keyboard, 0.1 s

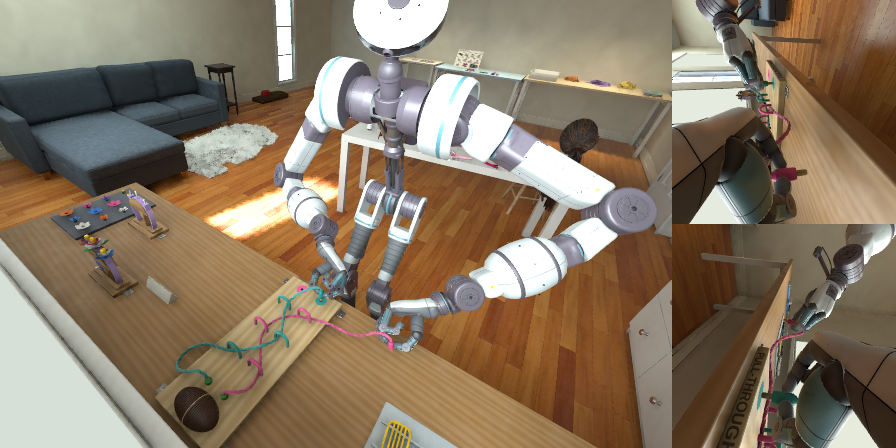R -9 757 654, -46 42 -78, 81 -16 -56, 2, tips 24 40 133, 27 71 135, 9 55 79. L 186 756 485, -46 57 -68, 83 1 -56, 3, tips 24 -39 134, 27 -71 136, 9 -55 82. Base. Camera 813, 3 59 81, 100 -5 0

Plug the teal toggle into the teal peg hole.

R> f1 x2 L> x3
